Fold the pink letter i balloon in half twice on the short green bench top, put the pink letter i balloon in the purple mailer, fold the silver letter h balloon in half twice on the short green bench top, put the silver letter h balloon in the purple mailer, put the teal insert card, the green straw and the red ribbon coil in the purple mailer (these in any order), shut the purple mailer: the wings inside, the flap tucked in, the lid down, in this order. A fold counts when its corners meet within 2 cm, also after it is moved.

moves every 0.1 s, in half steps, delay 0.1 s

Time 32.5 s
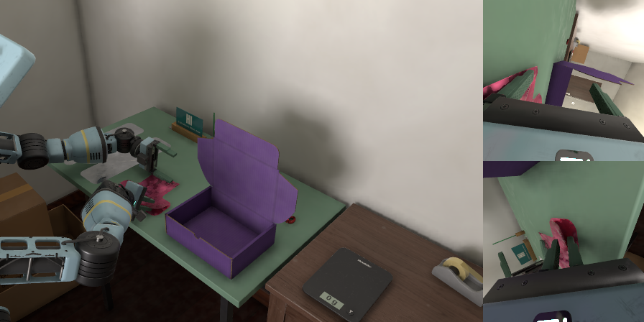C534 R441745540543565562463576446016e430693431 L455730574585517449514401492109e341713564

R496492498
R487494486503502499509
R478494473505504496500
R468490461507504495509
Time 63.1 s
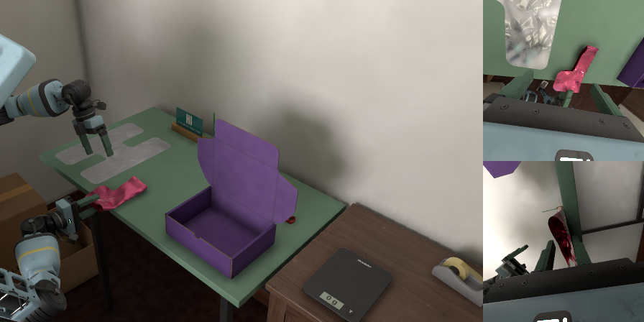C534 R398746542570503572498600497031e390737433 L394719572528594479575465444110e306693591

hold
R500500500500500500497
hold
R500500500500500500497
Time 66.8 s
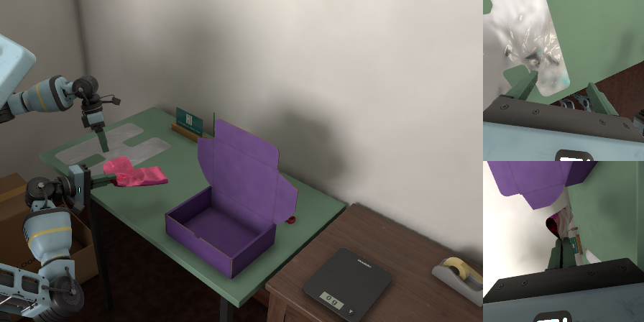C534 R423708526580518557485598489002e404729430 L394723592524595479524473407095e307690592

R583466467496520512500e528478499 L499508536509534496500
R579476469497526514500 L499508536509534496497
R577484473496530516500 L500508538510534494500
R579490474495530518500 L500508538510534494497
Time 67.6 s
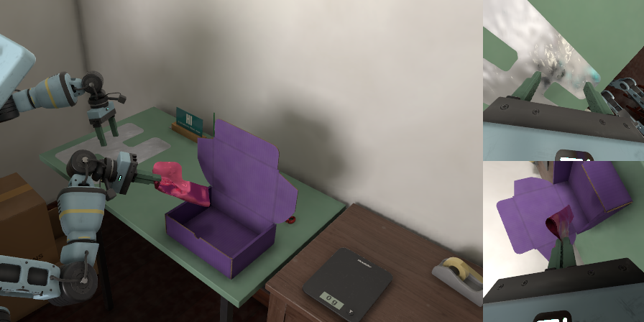C534 R461702513588544517456590496002e411719438 L395726609521596481469488406080e312688591

R578498475496530516500 L499508536510534494500
R578498475496530516500 L499506536510534494497
R577498477497530519500 L501508537509532496500
R575498478496528516500 L500508534509530496497
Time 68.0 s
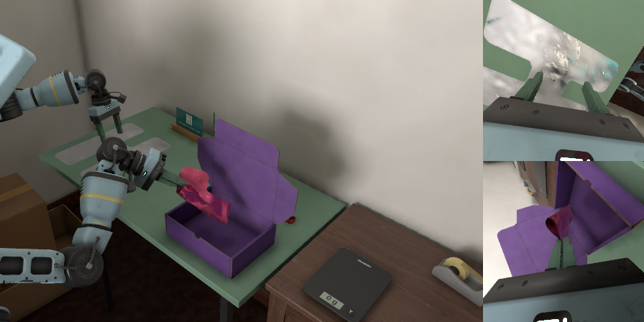C534 R476702508584554498446584504002e414709444 L395728616520596482449495414077e315687591

R557498482496522512500 L501506528507526495500
R538498488498514508500 L501504521506520497497
R518498496500506504500 L499502511503510499500
R505498498 L498500504500502500497
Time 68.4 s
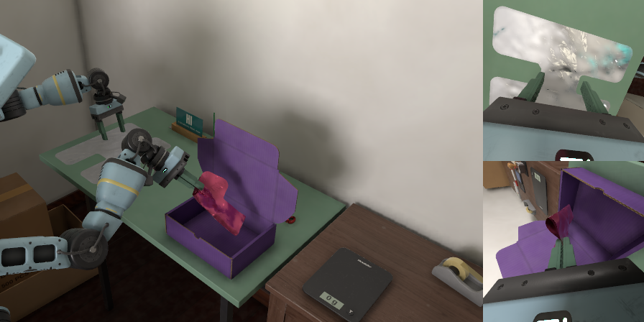C534 R485701505579560488441580509002e416702448 L395729621520597483436500423068e317686591

L500500500500500500500
L500500500500500500497
hold
L500500500500500500497
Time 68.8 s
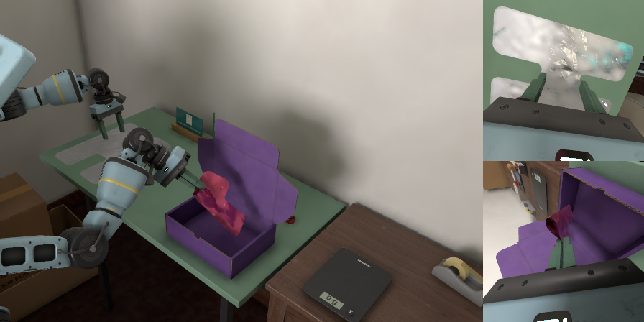C534 R485701505579560488441580509002e416702448 L395729621520597483436500423065e317686591

hold
R502502501
R504516509
R509534518
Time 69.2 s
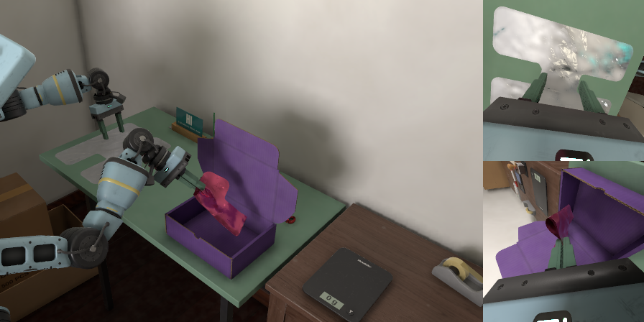C534 R485703506579560488441580509002e416702449 L395729621520597483436500423062e317686591

R514556530
R516572533 L500500500500500500497
R510572523 L500500500500500500497
R503560511
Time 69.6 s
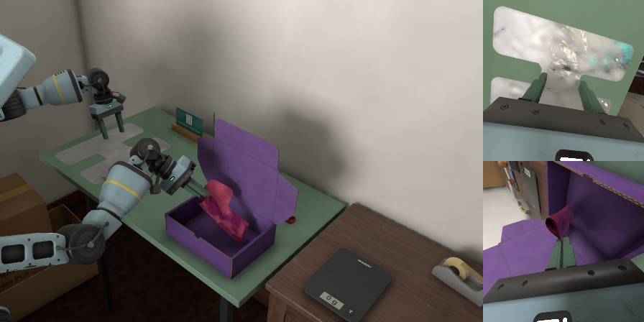C534 R488718512579560487441580509002e413703452 L395729621520597483436500423059e317686591

R500544504
R502530501
R500514500
R500504500
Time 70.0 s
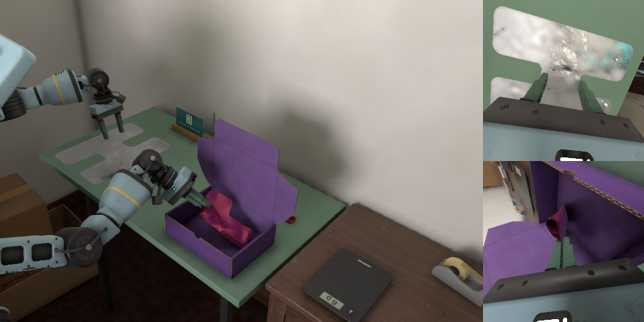C534 R488724512579560488441580509002e411705451 L395729621520597483436500423059e317686591

hold
hold
R500500500500500500528
hold
hold
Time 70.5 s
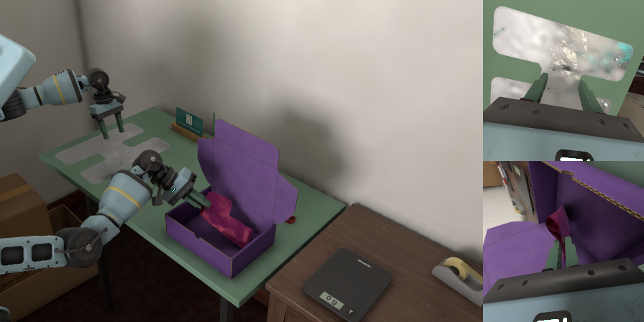C534 R488724512579560488441580509030e411705451 L395729621520597483436500423059e317686591

hold
hold
hold
R498498499
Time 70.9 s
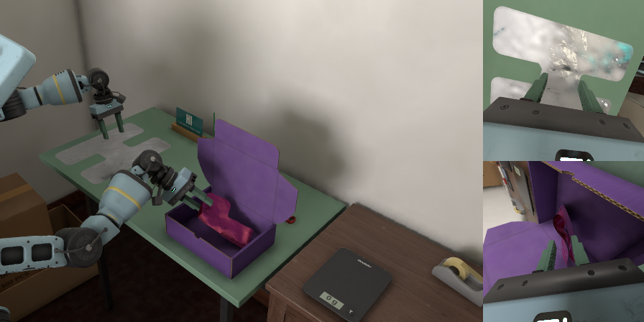C534 R488724512579560488441580509030e411705451 L395729621520597483436500423059e317686591

R492492503500496500500
R482484504500492500503
R468472506500488500500
R459460510499482502503e505512482
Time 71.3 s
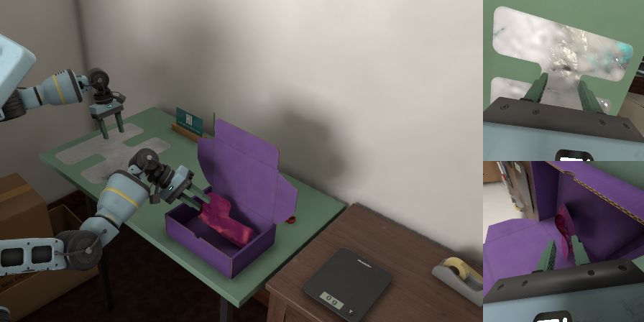C534 R484720513580560492440580506033e411708449 L395729621520597483436500423059e317686591

R458440512499478502500e511504483
R459426510500474500503e515498485
R454424505500470500500
R444430500499466502500
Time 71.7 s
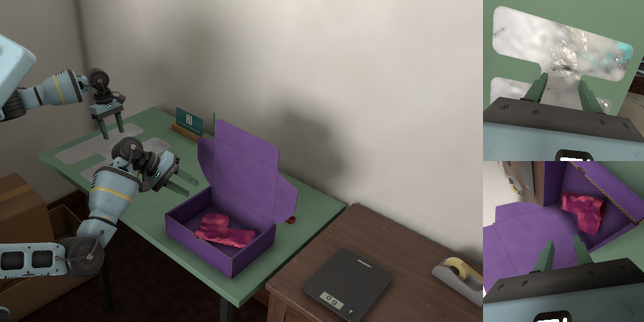C534 R473703515579560511440580492037e414708446 L395729621520597483436500423059e317686591

R423462492499466502500
R407494483498468499505
R397514482498468499500
R397522482499470502500
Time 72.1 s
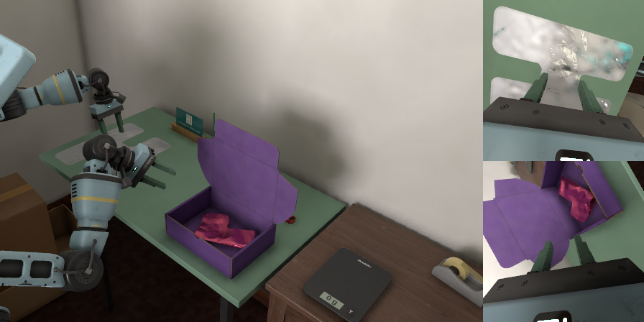C534 R452701512574560530444580477042e412717438 L395729621520597483436500423059e317686591

R399532486499470502500
R402540489499468502505
R403552495499468502500
R407558497499470502500
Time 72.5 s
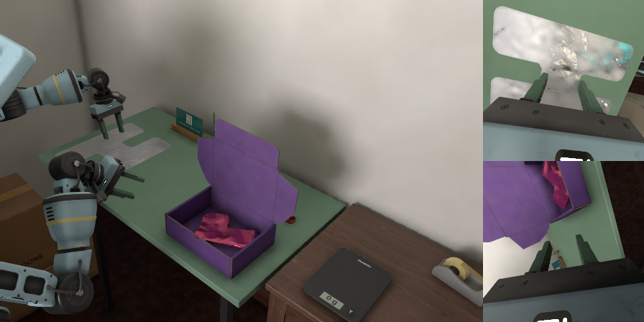C534 R433709510566561545450579465047e407727430 L395729621520597483436500423059e317686591

R411562501499470502500
R418560502499470502503
R436548502499476502500
R457532500500484500500
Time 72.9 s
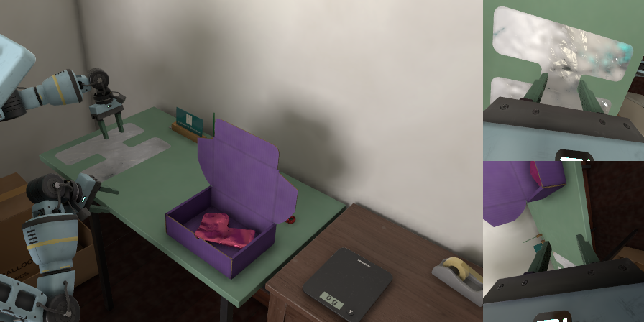C534 R415721510554561558459579455050e400735421 L395729621520597483436500423059e317686591

R478518500
R493506501
hold
hold
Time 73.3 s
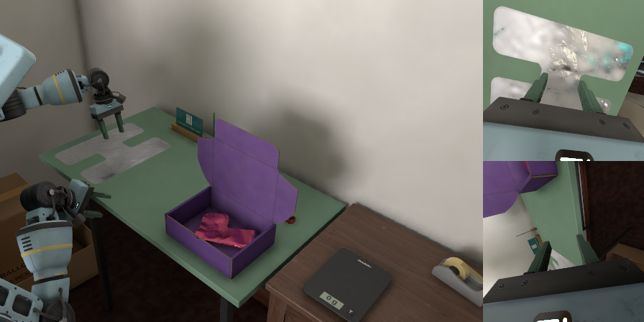C534 R413723510553561559460579454050e399736419 L395729621520597483436500423059e317686591

hold
hold
L502516501
L501536503
L500562504500502500500
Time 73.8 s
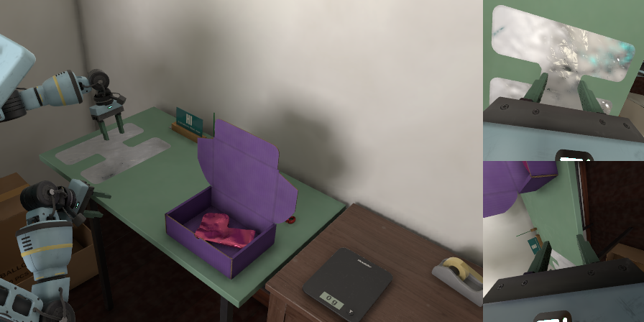C534 R413723510553561559460579454050e399736419 L395734621520597483436500423059e318687590

L499576506
L498564504500502500500
L499542502
L500522500
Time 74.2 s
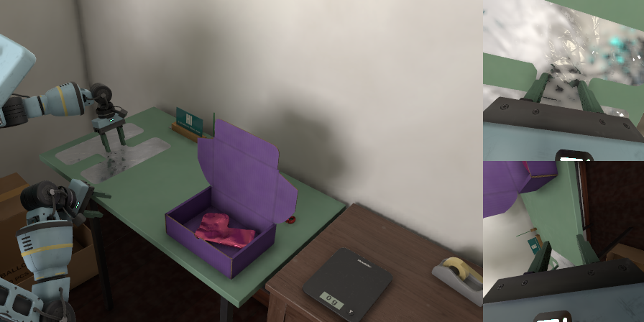C534 R413723510553561559460579454050e399736420 L395745622520596483435500424059e319692588

L500514500
L500508500
hold
hold
L507508490500496500500
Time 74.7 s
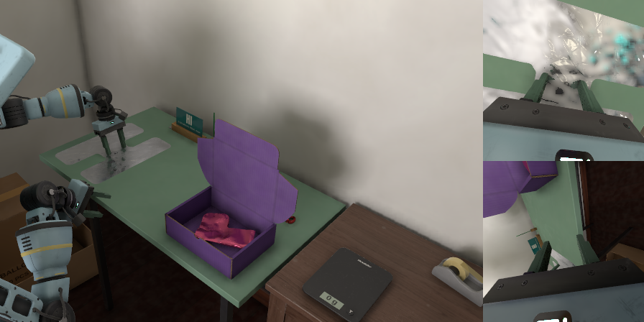C534 R413723510553561559460579454050e399736419 L395746622520596483435500424059e319692588

L517508480500492500500
L530508464500486500500
L538508452500482500500
L544508446500480500500
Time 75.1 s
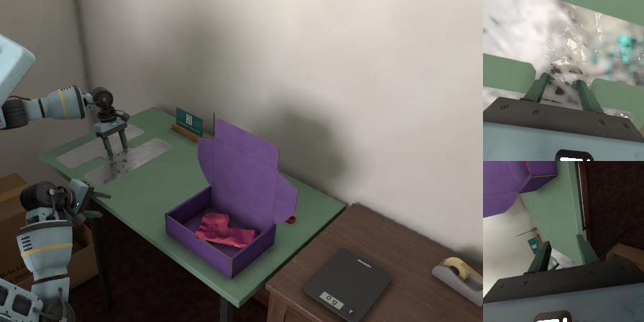C534 R413723510553561559460579454050e399736419 L400746615522596485443500418059e320694588

L545508444500478500500
L546508443500478500500
L546508443500478500500
L545508444500478500500
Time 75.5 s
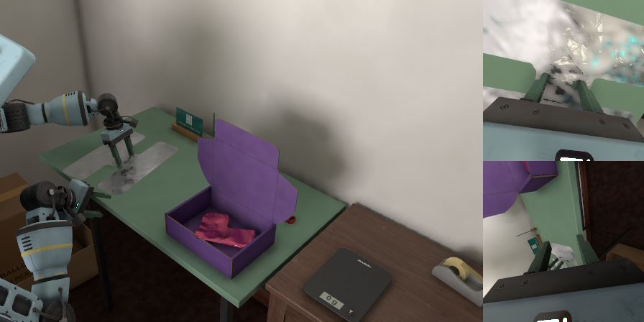C534 R413723510553561559460579454050e399736419 L410746603524597489457500410059e323696585

L545508444500478500500
L543508443500478500500
L544508442500478500500
L539508443500476500500
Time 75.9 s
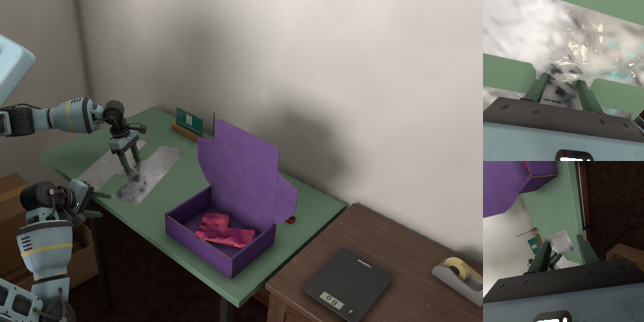C534 R413723510553561559460579454050e399736419 L419746592525597493472500404059e329698582

L532508447500472500500
L524508454500468500500
L519508460500466500500
L516508461500464500500
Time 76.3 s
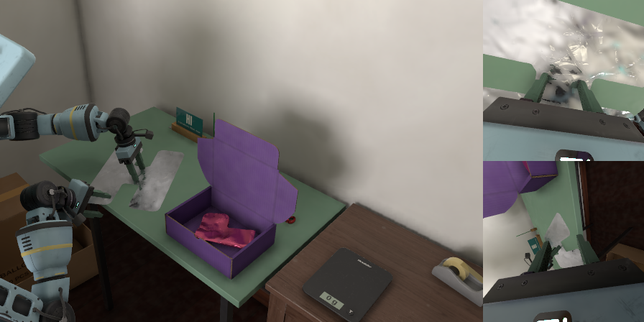C534 R413723510553561559460579454050e399736419 L424746583526596498491500400059e332700579

L514508460499462502500
L514508460499462502500
L512508459500464500500
L508508459500464500500
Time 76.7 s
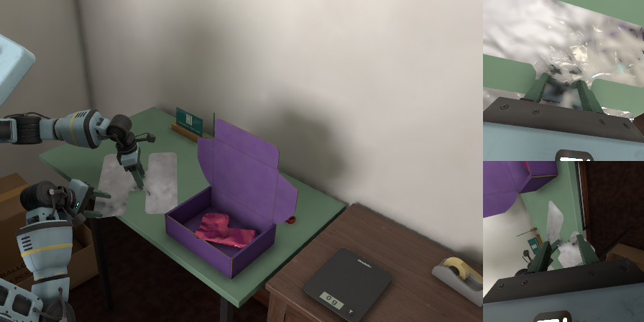C534 R413723510553561559460579454050e399736419 L428746574526596506522500402059e336702576

L504508462499464502500
L503508463499464502500e516520477
L501508464499462502500
L499508463499462502500
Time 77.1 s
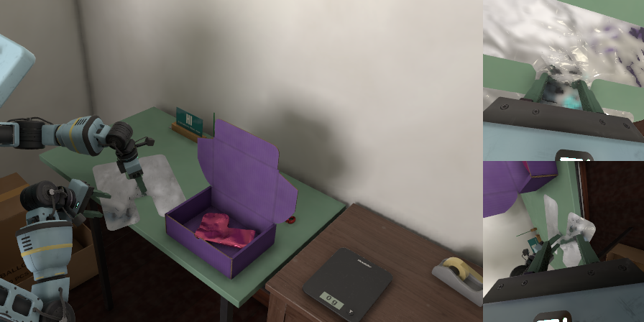C534 R413723510553561559460579454050e399736420 L428746566523596512548500412059e339705572

L498508465500464500500
L498508465500464500500
L497508467499466502500
L498508474499474502500
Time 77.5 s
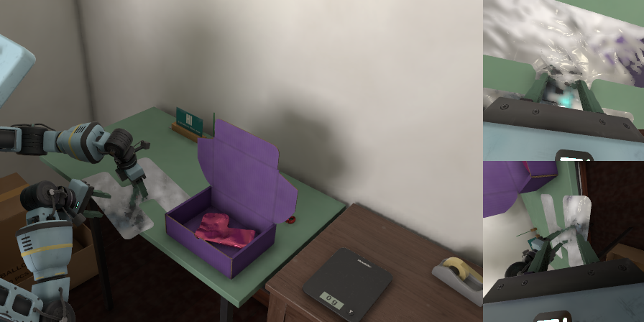C534 R413723510553561559460579454050e399736420 L428746559519596518569500428059e343707568

L498506483497480501500
L498496490495486497500
L500482496493490492500
L501460498488490485500
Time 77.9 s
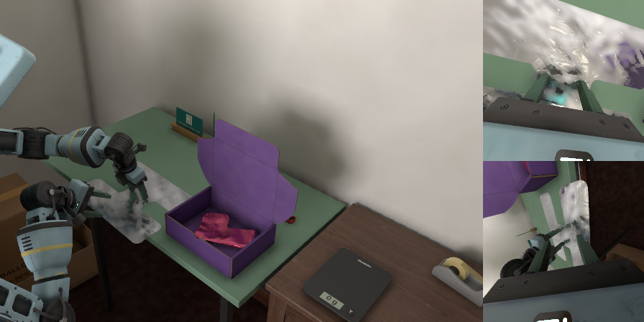C534 R413723510553561559460579454050e399736420 L428745556519597518576497435059e343708567

L497446496482486479500
L486452497480484478500
L471464499480484478497
L455476499478484477497
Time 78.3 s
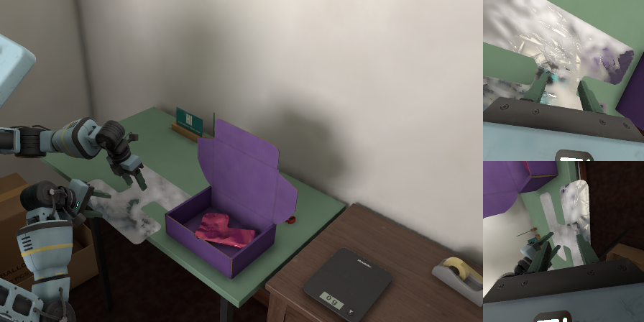C534 R413723510553561559460579454050e399736420 L426735556532594508580477445059e335710571

L442486499479484475500
L437492499481484476500
L439492500480484478500
L439490500480484478500
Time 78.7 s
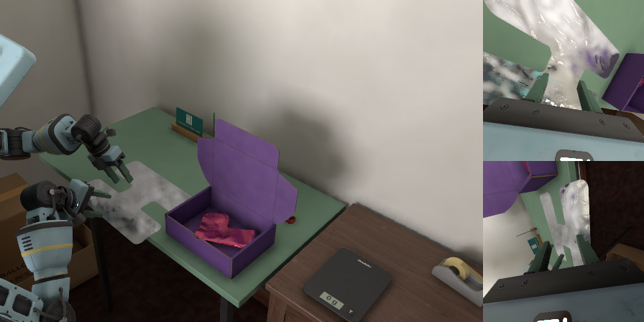C534 R413723510553561559460579454050e399736420 L413732555548587498580455460056e315717576

L439490500480484478500
L439492500478484477500
L439492500479484475497
R504506497 L436490501481484476500
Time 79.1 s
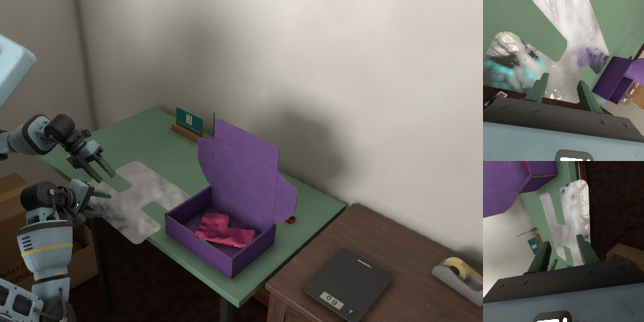C534 R413723510553561559460579454050e399736420 L398730556566575491573434482053e292720577

R509512496503500499500 L438488502480486478500
R513520493504500497500 L439490500480486478500
R516526490506500497500 L442492499481484476500
R523532487508500493500 L451498499481484476500
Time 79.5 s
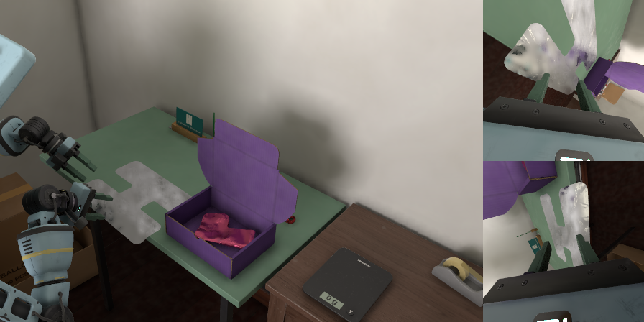C534 R416727509554559561461581456050e399738414 L384728556579561489561421501053e268718573

R526536484509500491500 L464506499480484478497
R528540485508500493500 L475520492480484478497
R528542485508500493500 L481532481478484477500
R524534488508500493500 L482542470480484478500
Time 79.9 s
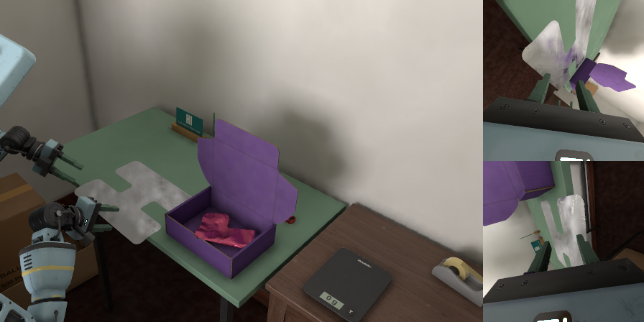C534 R422735506557551564466586462050e398739401 L378731554589545491545414521050e253723559

R519528490505498494500 L480546465482486479500
R514522491505500496500 L486538470486488484500e468518427
R510514494 L496526482490492488500
L500514491
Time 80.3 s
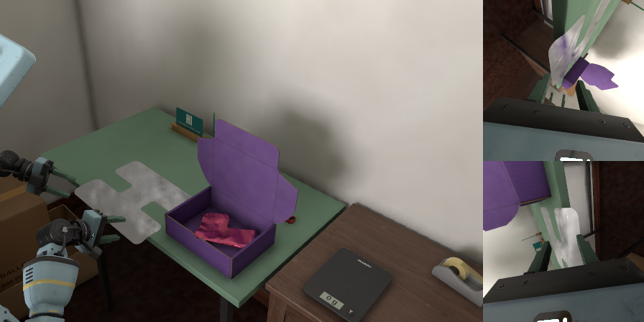C534 R425740504559547566469588465050e397739395 L375739548595532495531412535050e246728543

R503504499500500500500 L499506497498498499500
hold
hold
hold
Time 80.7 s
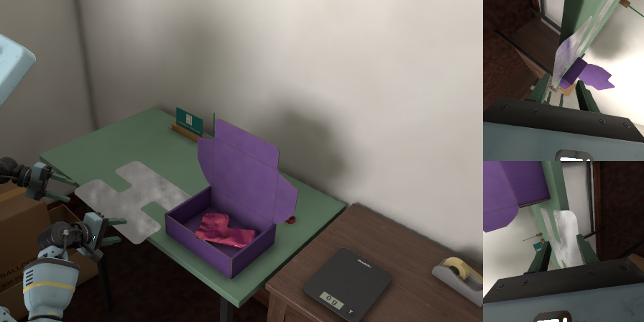C534 R425740504559547566469588465050e397739395 L375740548595531496531412536050e246728541

hold
L502500501
L501500503
hold
hold
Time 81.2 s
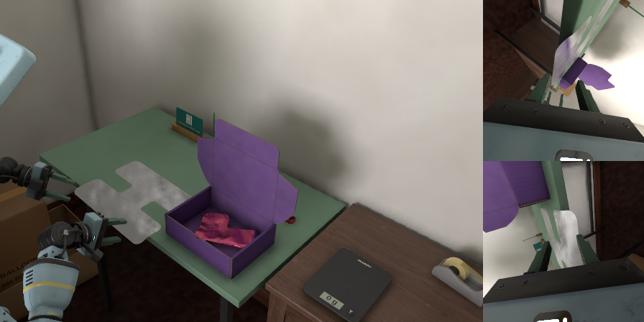C534 R425740504559547566469588465050e397739395 L375740548595531495531412535050e246728542

hold
R502512501 L504512502500502500500
R506528505 L508526506
R512544511500502500500 L515536515500502500500
R516546517 L519540519
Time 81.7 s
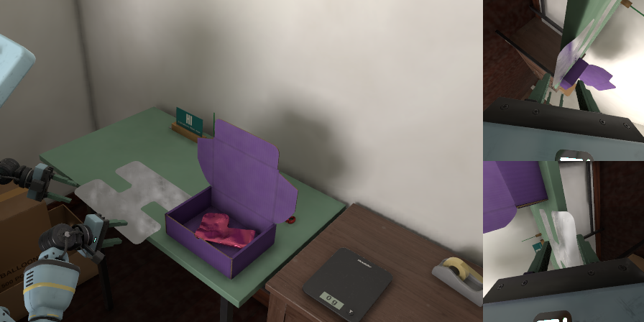C534 R427746505559547565469588465050e396740395 L377744550595531494531412535050e248728544

R520530522500502500500 L522526523
R521506525 L521508525e521498533
R520490522 L519494524e519496533
R518484518 L517488520e517500520
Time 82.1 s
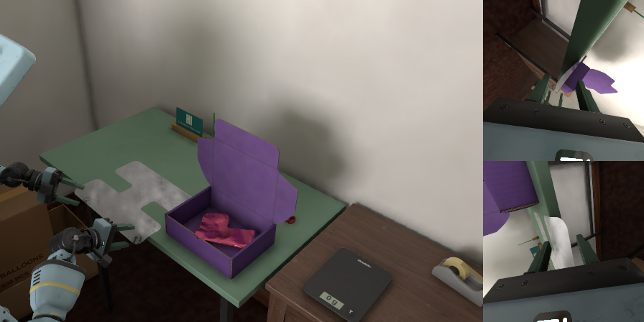C534 R431749510560547565468588465050e396740399 L382747555595531494531412535050e252728551

R511482513 L513488514e512500511
R507486508 L509492509e508500506
Le503500504
hold
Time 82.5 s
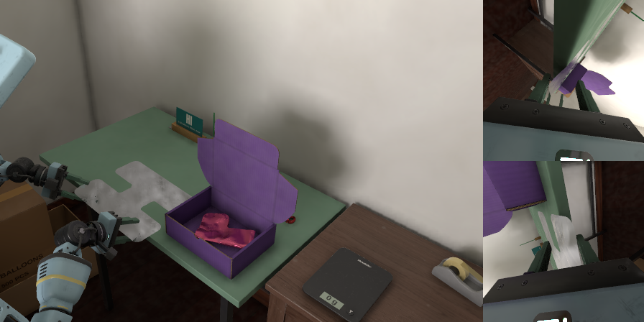C534 R433746512560547565468588465050e398739402 L384745557595531494531412535050e254728553

L500498500
R500498500500500500497 L500498500500500500497
hold
R500500500500500500497 L500500500500500500497
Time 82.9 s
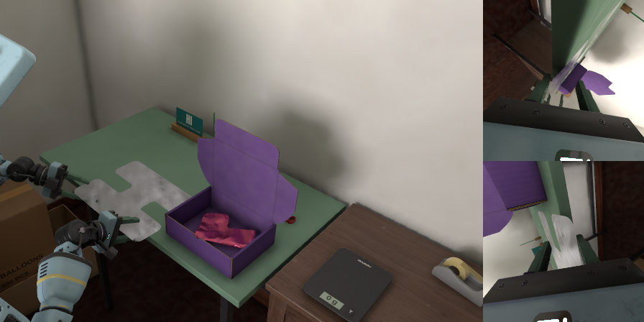C534 R433746512560547565468588465047e398739402 L384745557595531494532412535047e254728553

hold
R500500500500500500497 L500500500500500500497
hold
R500500500500500500497 L500500500500500500497
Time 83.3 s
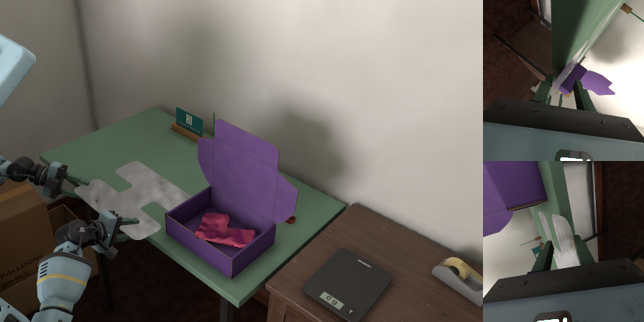C534 R433746512560547565468588465041e398739402 L384745557595531494532412535041e254728553

hold
R500500500500500500497 L500500500500500500497
hold
R500500500500500500497 L500500500500500500497
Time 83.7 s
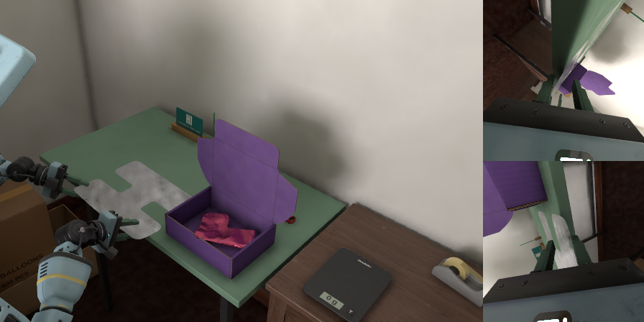C534 R433746512560547565468588465035e398739402 L384745557595531494532412535035e254728553

hold
R500500500500500500497 L500500500500500500497
hold
R500500500500500500497 L500500500500500500497
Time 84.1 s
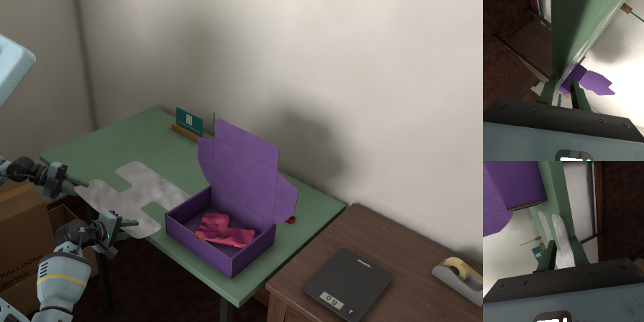C534 R433746512560547565468588465029e398739402 L384745557595531494532412535029e254728553

hold
R500500500500500500497 L500500500500500500497
hold
R500500500500500500497 L500500500500500500497
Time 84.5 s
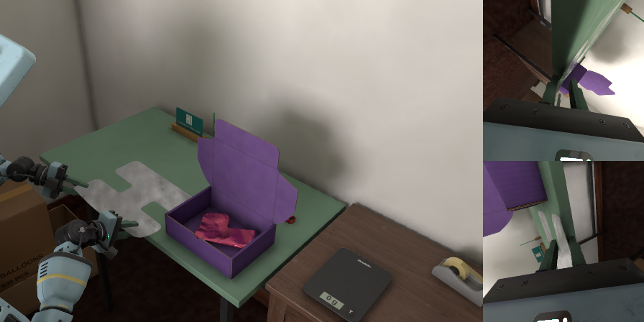C534 R433746512560547565468588465023e398739402 L384745557595531494532412535023e254728553

hold
R500500500500500500497 L500500500500500500497
hold
R500500500500500500497 L500500500500500500497
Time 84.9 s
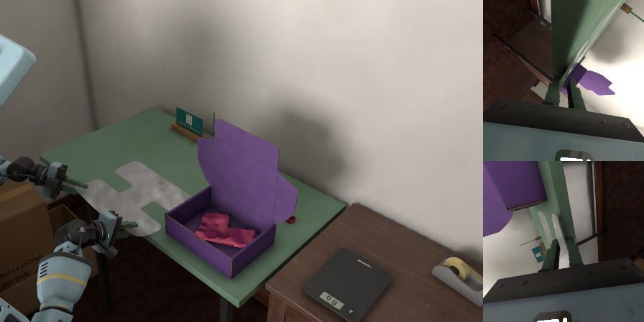C534 R433746512560547565468588465017e398739402 L384745557595531494532412535017e254728553

hold
R500500500500500500497 L500500500500500500497
hold
R500500500500500500497 L500500500500500500497
